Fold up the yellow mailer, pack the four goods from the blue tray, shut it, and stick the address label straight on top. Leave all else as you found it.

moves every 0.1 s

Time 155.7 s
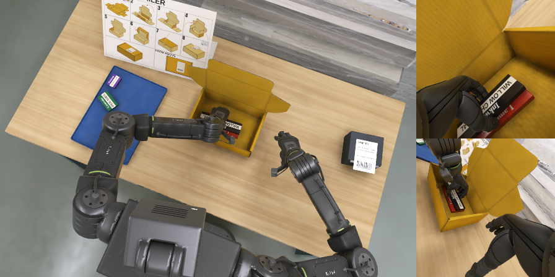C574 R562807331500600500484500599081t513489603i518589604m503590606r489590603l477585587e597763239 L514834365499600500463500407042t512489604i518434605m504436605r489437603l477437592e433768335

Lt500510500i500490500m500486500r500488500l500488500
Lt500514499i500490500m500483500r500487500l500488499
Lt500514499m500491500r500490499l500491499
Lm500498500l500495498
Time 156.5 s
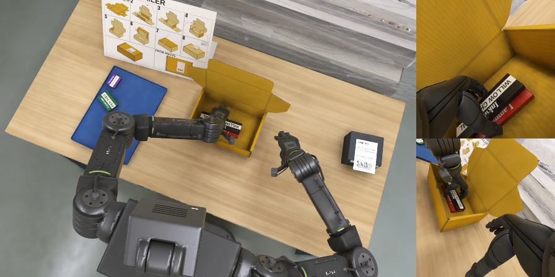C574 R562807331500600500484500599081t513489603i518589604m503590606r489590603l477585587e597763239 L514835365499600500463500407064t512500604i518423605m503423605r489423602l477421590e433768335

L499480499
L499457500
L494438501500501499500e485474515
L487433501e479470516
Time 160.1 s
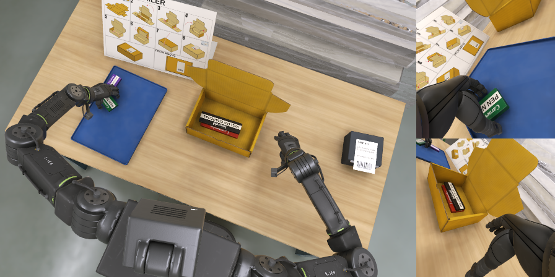C574 R562807331500600501484499599081t513489603i518589604m503590606r489590603l477585587e597763240 L405837387500600500423500436063t512498605i518423605m503423605r489423602l477421590e376747318

hold
Lt501500500m500500501
Lt501496500i500506500m500506501r500505500l500510502
hold
Lt500495500r500505500l500508501
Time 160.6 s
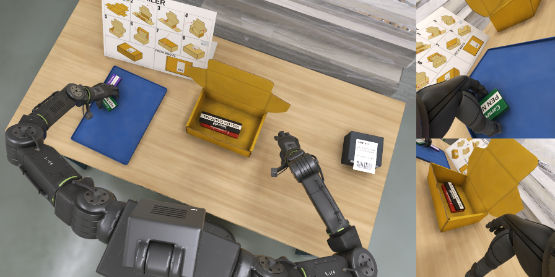C574 R562807331500600500484500599081t513489603i518589604m503590606r489590603l477585587e597763240 L405837387500600501423501436059t512497604i518427605m503424605r489427602l477430592e376747318

Lt500495500i500506500r500505500l500504500
Lt500495500i500506500r500505500l500504500
Lt500495500m500505500r500505500l500504500
Lt500495500i500505500r500505500l500504500
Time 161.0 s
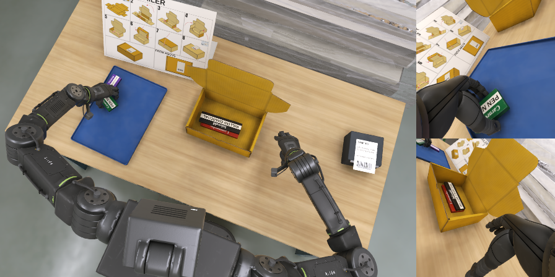C574 R562807331500600501484499599081t513489603i518589604m503590606r489590603l477585587e597763240 L405837387500600501423501436053t512494604i518431605m503426605r489433602l477435592e376747318

Lt500495500i500505500m500505500r500505500l500504500
Lt500494500m500505500r500505500l500504500
Lm500505500r500505500l500505500
Lt500494500i500505500m500505500r500505500l500505500
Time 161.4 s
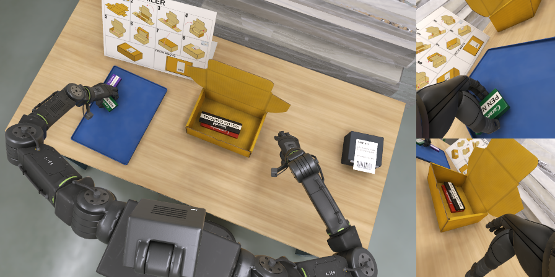C574 R562807331500600500484500599081t513489603i518589604m503590606r489590603l477585587e597763240 L405837387500600500423500436048t512492604i518432605m503431605r489438602l477440592e376747318

Lt500499500m500505500r500499500l500505500
Lm500505500r500499500l500505500
Li500501500m500504500l500506500
Lm500504500l500506500
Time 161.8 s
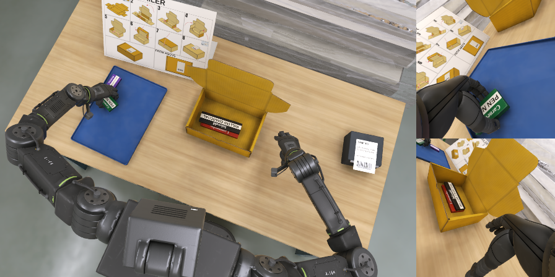C574 R562807331500600500484500599081t513489603i518589604m503590606r489590603l477585587e597763240 L405837387500600500423501436046t512492604i518432605m503436605r489437602l477447592e376747318

Lm500504500l500506500
Lt501495500i500502500m500500501l500490500
Lt501489500i500506500m500501500r500501500
Lt501483498i500508499m500502499r500502500
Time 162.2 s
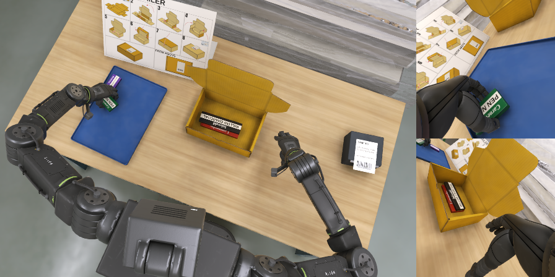C574 R562807331500600501484499599081t513489603i518589604m503590606r489590603l477585587e597763240 L405837387500600500423500436043t513491605i518433605m503436605r489437602l476440592e376747318

Lt501483498i500509499m500503499
L504493499t501483498m500507499r501503499l501500500
L513475498i500507500m500508499l500501500
L529463496500499500500t500484498
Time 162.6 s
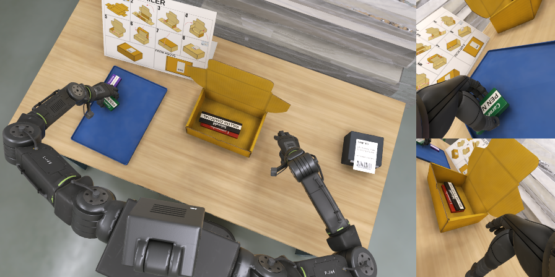C574 R562807331500600500484500599081t513489603i518589604m503590606r489590603l477585587e597763240 L407834387500600500423500436040t514489605i518435605m503437605r490437602l477439592e375745318

L546462493500497500500
L560469490500495500500
L568475490500495500500
L572478491500495499500
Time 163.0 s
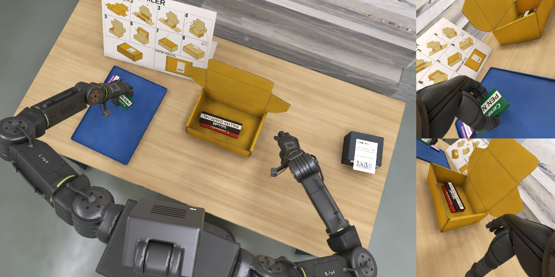C574 R562807331500600500484500599081t513489603i518589604m503590606r489590603l477585587e597763240 L425825384499600499426499433040t514489605i518435606m503437605r490438602l476439592e374738319

L573480491501495499500
L572480490501495499500
L572480490501494499500t498484497r500502500
L572480490501494499500e526508523
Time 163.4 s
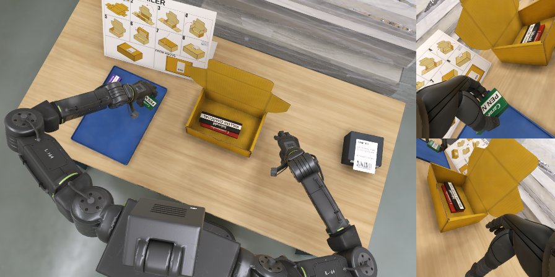C574 R562807331500600500484500599081t513489603i518589604m503590606r489590603l477585587e597763240 L448819381500600499430499429040t513489605i518435606m503437605r490437602l476439592e379738325

L572481490500493500500
L572483489500493500500
L571484488500491500500
L571487485501489499500
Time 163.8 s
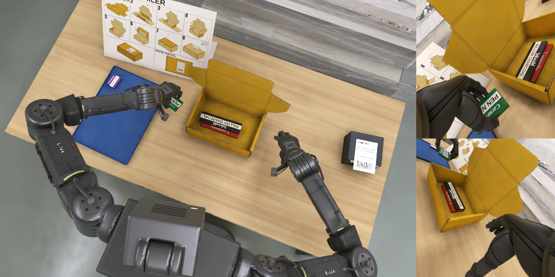C574 R562807331500600500484500599081t513489603i518589604m503590606r489590603l477585587e597763240 L471814378499600499436499423040t512489604i518435606m503437605r490437602l476439592e390741333

L571489482501487499500e551518524
L571492479501486499500e557518523
L571493478501484499500e564517521
L570498477501483500500
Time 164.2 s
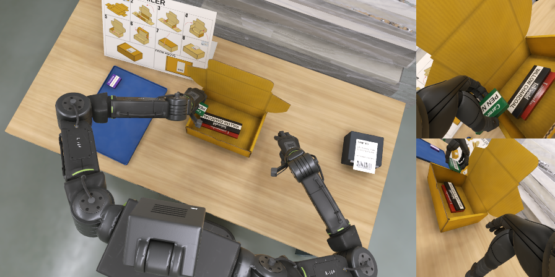C574 R562807331500600500484500599081t513489603i518589604m503590606r489590603l477585587e597763239 L494811372500600500449500414040t512489604i518435606m503437605r490437602l476439592e407747340

L567506477500483500500
L555521480500486500500
L536540487500491499500
L518550492e530528490
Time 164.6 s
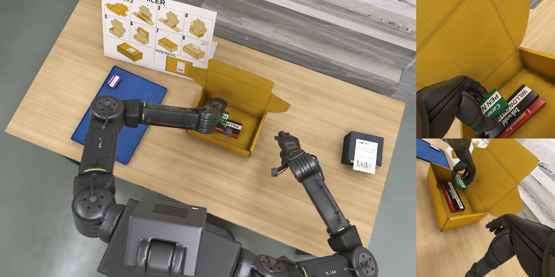C574 R562807331500600500484500599081t513489603i518589604m503590606r489590603l477585587e597763239 L511819366500600499462499407040t512489604i518435606m503437605r490437602l476439592e427755342

L505549496e517523490
L500536498
L498521499
hold
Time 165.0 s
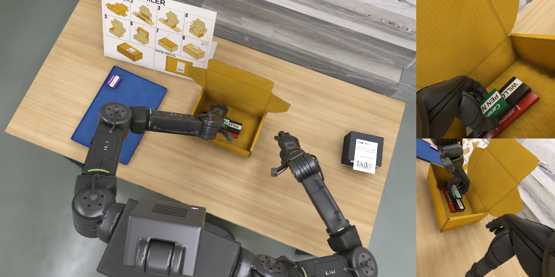C574 R562807331500600500484500599081t513489603i518589604m503590606r489590603l477585587e597763239 L512830366500600499463500407040t512489604i518435606m503437605r490437602l476439592e431761339

hold
hold
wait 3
L498499500
hold
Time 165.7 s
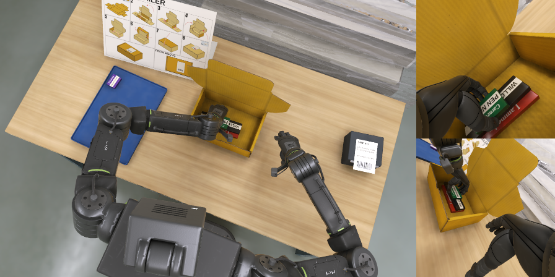C574 R562807331500600500484500599081t513489603i518589604m503590606r489590603l477585587e597763239 L512831366500600500463500407040t512489604i518435606m503437605r490437602l476439592e431762339

hold
hold
Lt500488498i500505499m501506498r500502500
Lt500496500i500502500m500502500r500501500
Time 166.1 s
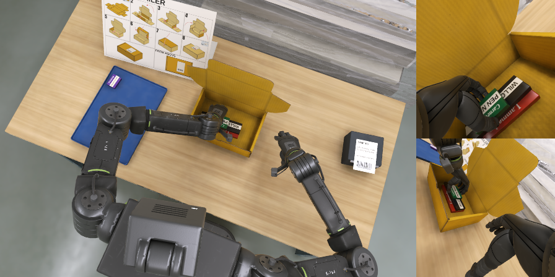C574 R562807331500600500484500599081t513489603i518589604m503590606r489590603l477585587e597763239 L512830366500600500463500407041t512489604i518436605m503437605r489437602l476439592e431761339

Lt500501500i500499500m500499500r500499500l500499500
Lt500501500i500498500m500498500r500498500l500498500
Lt500501500i500498500m500498500r500497500l500497500
Lt500502500i500497500m500497500r500497500l500497500
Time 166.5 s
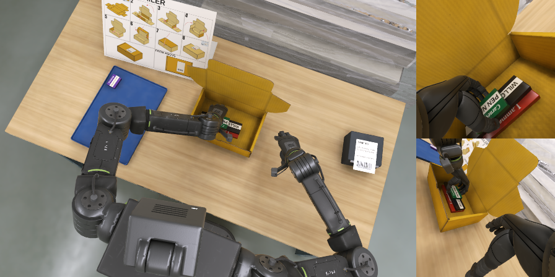C574 R562807331500600500484500599081t513489603i518589604m503590606r489590603l477585587e597763239 L512830366500600500463500407045t512491604i518433606m503434606r489435602l476437592e431761339

Lt500505500i500494500m500493500r500493500l500493500
Lt500509500i500489500m500488500r500488500l500487499
Li500490500m500489500r500488500l501487498
hold
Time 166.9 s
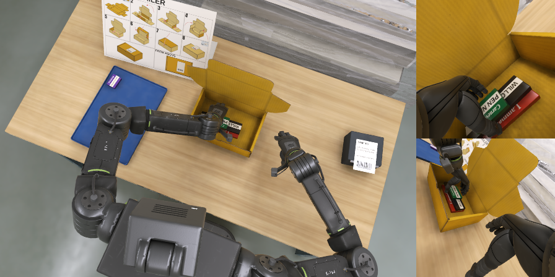C574 R562807331500600500484500599081t513489603i518589604m503590606r489590603l477585587e597763239 L512830366500600500463500407064t512499604i518422606m503423606r489422603l477424591e431761339

hold
Ll500499500
hold
Ll500499500
L499495500l500499499
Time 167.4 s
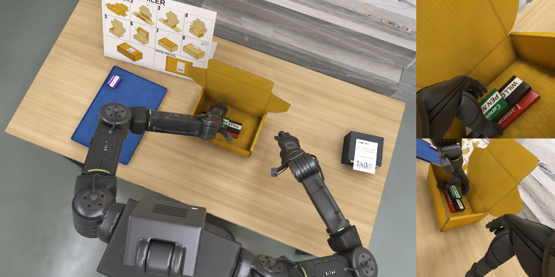C574 R562807331500600500484500599081t513489603i518589604m503590606r489590603l477585587e597763239 L512830366500600500463500407067t512501604i518421606m503421606r489421602l477421590e431761339

L499477500
L497456500
L487445504l499498499
L474448509e471471510
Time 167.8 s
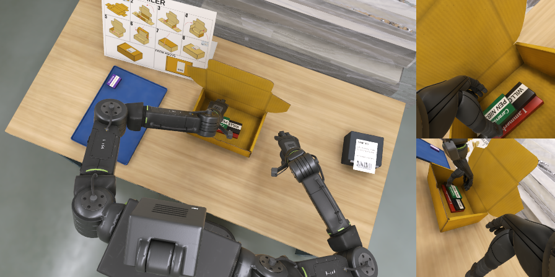C574 R562807331500600500484500599081t513489603i518589604m503590606r489590603l477585587e597763239 L511820366500600500463500407067t512501604i518421606m503421606r489421602l478423591e428757341

L457466517500501501500e459474505
L444485522500502501500e450479498
L436499525e446485492
L432504526500502500500e446487487
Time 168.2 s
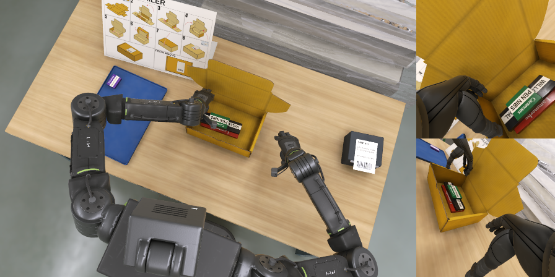C574 R562807331500600500484500599081t513489603i518589604m503590606r489590603l477585587e597763239 L496812373500600500461500408067t512501604i518421606m503421606r489421602l477423591e413750341

L432506526500502500500e449487485
L431507526500503500500e452486483
L432507526
L432507526500502500500
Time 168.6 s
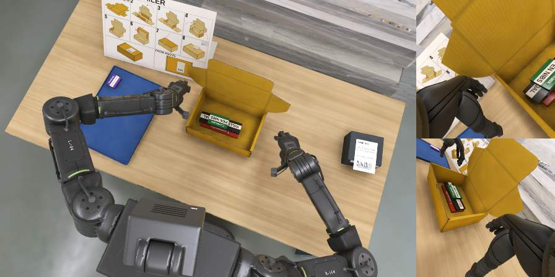C574 R562807331500600500484500599081t513489603i518589604m503590606r489590603l477585587e597763239 L474815382500600500459500409067t512501604i518421606m503421606r489421602l477423591e397746336

L432507526500502500500
L432507526500502500500
L432507526500503500500
L432507526
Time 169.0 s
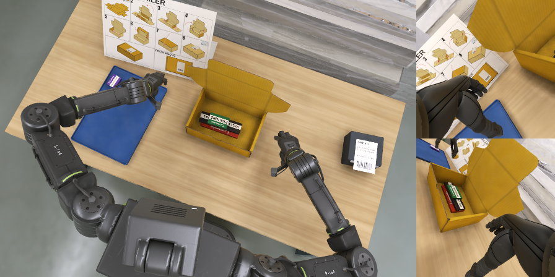C574 R562807331500600500484500599081t513489603i518589604m503590606r489590603l477585587e597763239 L453817390500600499456499410067t512501604i518421606m503421606r489421602l477423591e386742330

L432506527501502500500e484487490
L432506527501502500500
L432506527501502501500
L433507526500502501500
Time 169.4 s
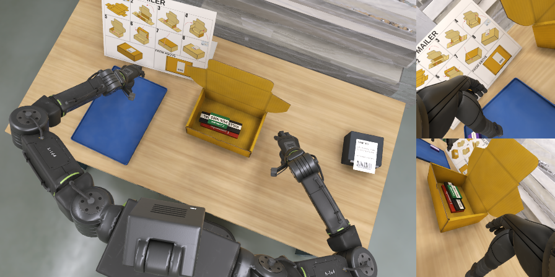C574 R562807331500600500484500599081t513489603i518589604m503590606r489590603l477585587e597763239 L431820399500600499454499411067t512501604i518421606m503421606r489421602l477423591e381738327

L436512525500502501500
L443516522501502500500
L461513515
L478508508
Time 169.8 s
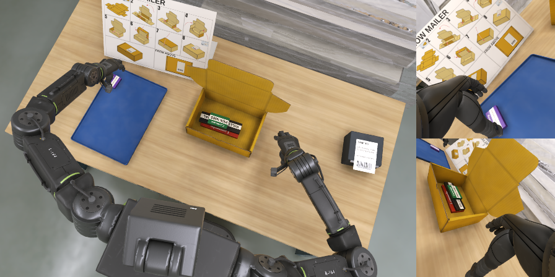C574 R562807331500600500484500599081t513489603i518589604m503590606r489590603l477585587e597763239 L412824407500600499452499412067t512501604i518421606m503421606r489421602l477423591e382741326

hold
hold
hold
hold
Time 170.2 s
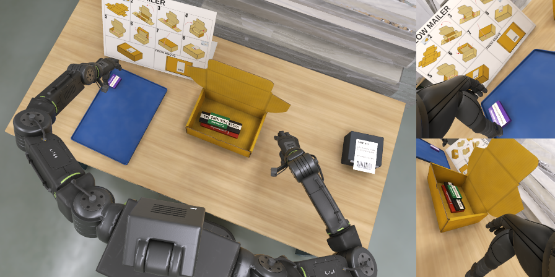C574 R562807331500600500484500599081t513489603i518589604m503590606r489590603l477585587e597763239 L410825407500600500452500412067t512501604i518421606m503421606r489421602l477423591e382743326

L502514499
L504528498
L504537498
L503535499
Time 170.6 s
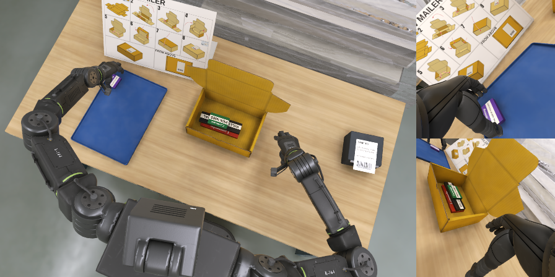C574 R562807331500600500484500599081t513489603i518589604m503590606r489590603l477585587e597763240 L411833407500600500452500412067t512501604i518421606m503421606r489421602l477423591e385747327

L501524499
L500513498
hold
hold
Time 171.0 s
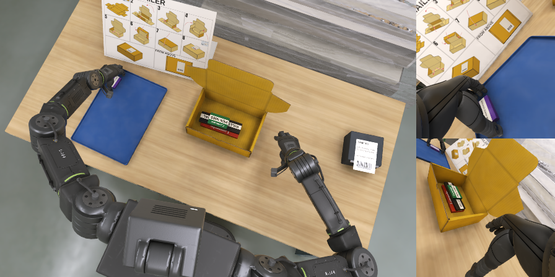C574 R562807331500600501484499599081t513489603i518589604m503590606r489590603l477585587e597763239 L411837407500600501452501412067t512501604i518421606m503420605r489421602l477423591e388752327

hold
hold
Lt500495500i500504499m500506500r500504500l500505501
Ll500505501
Lt500494500i500504500r500504500l499505500
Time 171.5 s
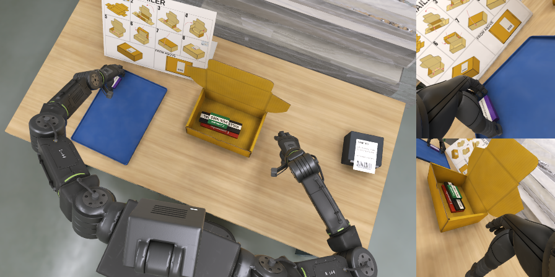C574 R562807331500600500484500599081t513489603i518589604m503590606r489590603l477585587e597763240 L411838408500600501452501412063t512499604i518425605m503423604r489424602l478430593e388752327

Lt500494500i500507500m500505500r500504500
Lt500494501m500506501r500504500
Lt500494500r500504500l500502499
Li500506500m500505500r500505500l500505500
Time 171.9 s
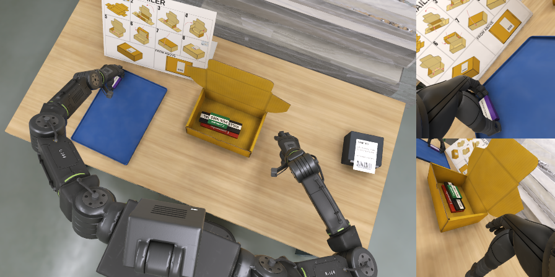C574 R562807331500600501484500599081t513489603i518589604m503590606r489590603l477585587e597763240 L411837408500600501452501412054t512495604i518431605m503426605r489429602l477432592e388752328

Li500505500m500505500r500505500l500506500
Lt501495500i500505500r500505500l500506500
Lt501494500m500505500r500505500l500505500
Lt500499500i500505500r500505500l500505500
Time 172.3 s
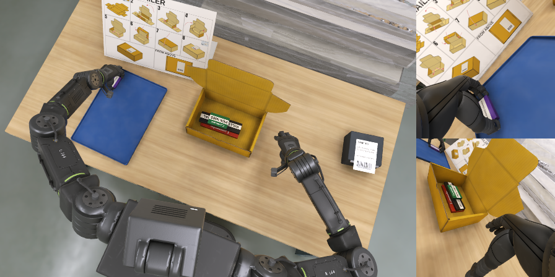C574 R562807331500600500484500599081t513489603i518589604m503590606r489590603l477585587e597763240 L411837408500600501452501412049t512493604i518432605m503431605r489434603l477439592e388752328

Li500500501m500505500r500500499l500505500
Lt500499500m500504500l500505500
Lm500504500r500499500l500505500
Lt501493500i500503500m500500501l500494500
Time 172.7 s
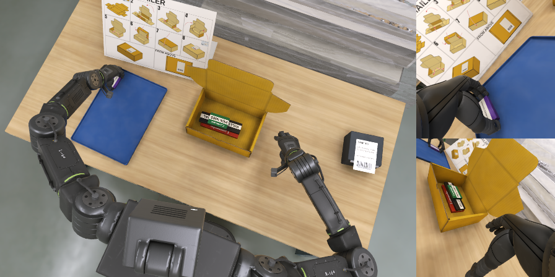C574 R562807331500600501484499599081t513489603i518589604m503590606r489590603l477585587e597763240 L411837407500600501452501412048t512494604i518432606m503434605r489433602l477445592e388752327

Lt501487500i500507499m500501500r500501500
Lt501482498i499509498m500502499r500502500
Lm500503499
L505492497t500483498i500509499m500506499r500502500l500501500
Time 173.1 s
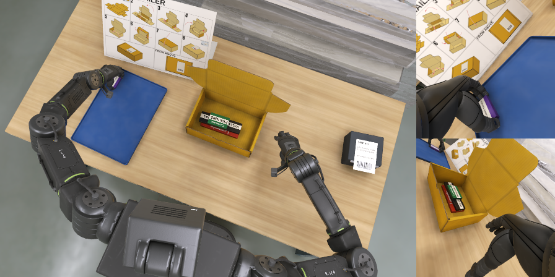C574 R562807331500600501484500599081t513489603i518589604m503590606r489590603l477585587e597763240 L411837407500600500452500412044t513490604i517433605m503434605r489434602l477437592e388752328

L514473494i500510499
L528461487500499500500r500503500e484457503
L544461477
L557469469499499500500
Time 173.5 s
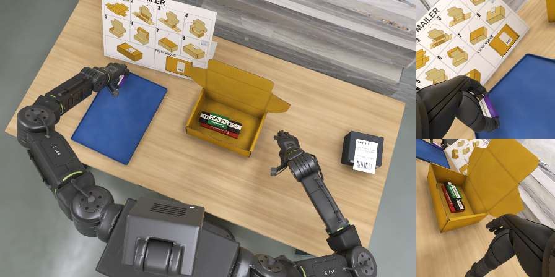C574 R562807331500600500484500599081t513489603i518589604m503590606r489590603l477585587e597763240 L420828404499600500453500412044t513490604i518434605m503435605r489435602l477438592e384742328

L565475466499499500500
L568478467500498500500
L568479468
L568479469
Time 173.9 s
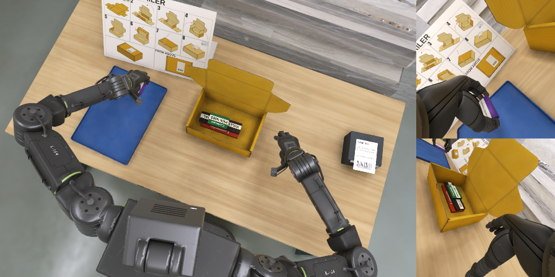C574 R562807331500600500484500599081t513489603i518589604m503590606r489590603l477585587e597763240 L442821393499600499454499411043t513490604i518434605m503435605r489435602l477438592e384738328

L568479468501499499500
L569479468501499499500e522504516
L569481468500498499500
L569483469
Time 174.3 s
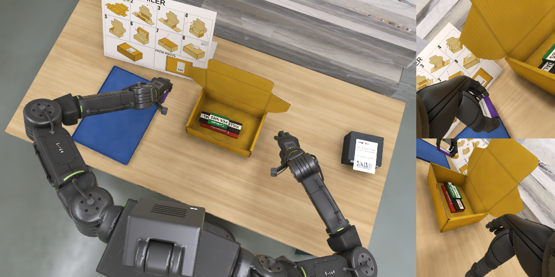C574 R562807331500600500484500599081t513489603i518589604m503590606r489590603l477585587e597763240 L464815383499600500455500411043t513490604i518434605m503435605r489435602l477438592e389740332

L570485470500498500500t499484498r501503499
L570488471500498500500
L571491472500498500500e554512522
L572494472500498499500e559512520
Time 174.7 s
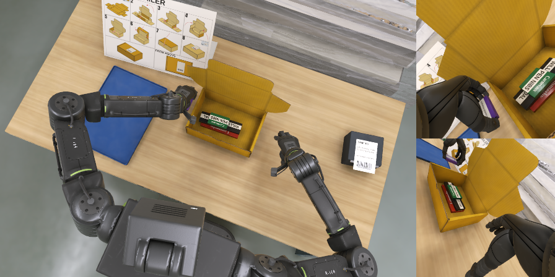C574 R562807331500600500484500599081t513489603i518589604m503590606r489590603l477585587e597763240 L486811374499600500457499410043t512490604i518434605m503435605r490435602l477438592e403744339

L572495473500497499500
L572496473500497499500
L572497473500497500500
L571501473500497500500e572513502
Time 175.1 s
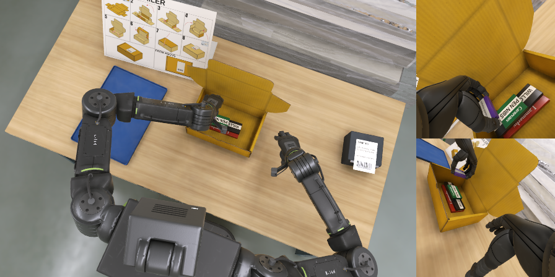C574 R562807331500600500484500599081t513489603i518589604m503590606r489590603l477585587e597763239 L510811366499600499460499408043t512490604i518435605m503435605r490435602l477438592e423748344

L570506474e572511497
L558521478500498499500r500502500
L539541485
L519552492501499499500
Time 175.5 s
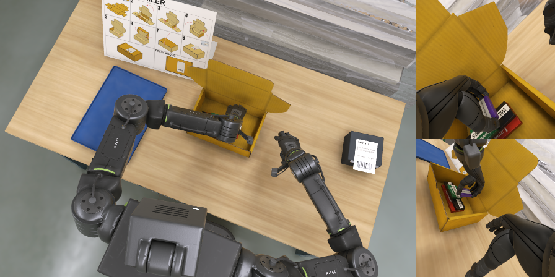C574 R562807331500600500484500599081t513489603i518589604m503590606r489590603l477585587e597763239 L528818360499600499463499407043t512490604i518434605m503435605r490435602l477438592e444753342

L506550496
L499537499
L498521499
hold
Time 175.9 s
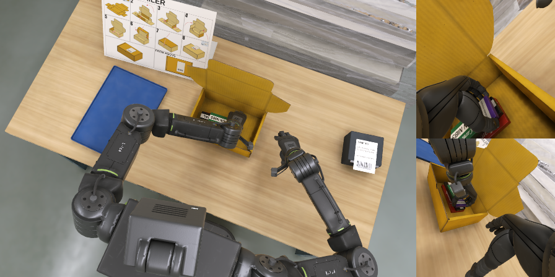C574 R562807331500600500484500599081t513489603i518589604m503590606r489590603l477585587e597763239 L529830359500600500463500407043t512490604i518435605m503435605r490435602l477438592e448761338

L499503499500500500500
hold
hold
Le503495502
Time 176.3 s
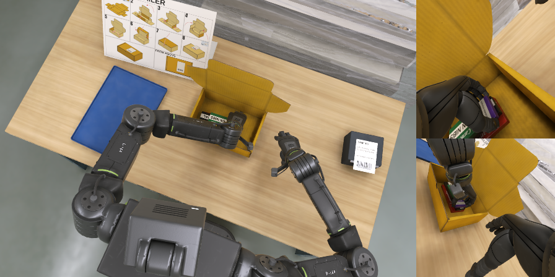C574 R562807331500600500484500599081t513489603i518589604m503590606r489590603l477585587e597763239 L529831359500600500463500407043t512490604i518435605m503435605r490435602l477438592e448761337

Le507485506
Le512474510
Le516467511
Le520463510
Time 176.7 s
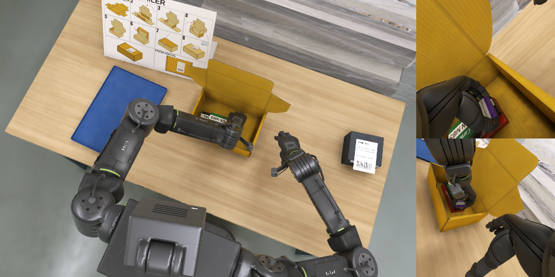C574 R562807331500600500484500599081t513489603i518589604m503590606r489590603l477585587e597763239 L529831359500600500463500407043t512490604i518435605m503435605r490435602l477438592e451755340

Le522463507
Le520468504
hold
hold
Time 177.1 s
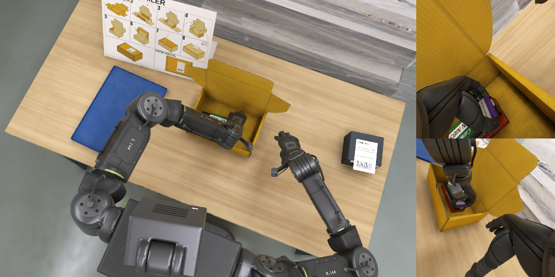C574 R562807331500600500484500599081t513489603i518589604m503590606r489590603l477585587e597763239 L529831359500600500463500407043t512490604i518435605m503435605r490435602l477438592e457745342

L498499500
hold
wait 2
Lt500490499i500505499m501503499r500501500
Lt500498500i500501500m500501500r500501500
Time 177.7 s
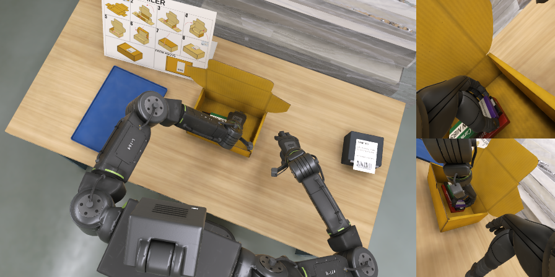C574 R562807331500600500484500599081t513489603i518589604m503590606r489590603l477585587e597763239 L529831359500600500463500407044t512491604i518434605m503435605r490435602l477438592e457744342

Lt500501500i500499500m500499500r500499500l500499500e497504500
Lt500501500i500498500m500498500r500498500l500498500
Lt500501500i500498500m500498500r500497500l500497500
Lt500502500i500498500m500497500r500497500l500497500
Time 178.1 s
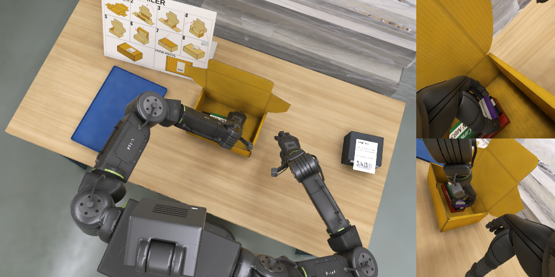C574 R562807331500600500484500599081t513489603i518589604m503590606r489590603l477585587e597763239 L529831360500600500463500407049t512493604i518432605m503432605r490433602l477436592e456745342

Lt500506500i500493500m500493500r500491500l500490500
L499499499i500492500m500492500r500491500l501489500
Lt500503500
hold
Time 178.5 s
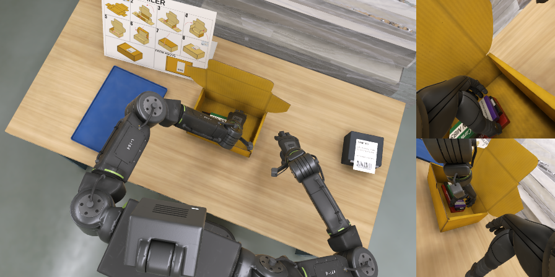C574 R562807331500600500484500599081t513489603i518589604m503590606r489590603l477585587e597763239 L529830359500600500463500407061t512498604i518424605m503425605r489424602l477425592e456745342

Ll500497499
Le498505499
L499492499e493506500
L499473499e486499504
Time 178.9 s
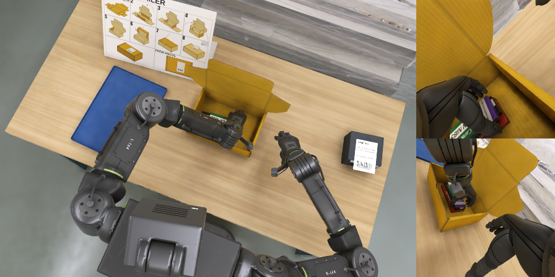C574 R562807331500600500484500599081t513489603i518589604m503590606r489590603l477585587e597763239 L529829359500600500463500407062t512498604i518424605m503424605r489423602l477422591e456746342

L498454500
L499441500
L498443500e492464510
L499460499
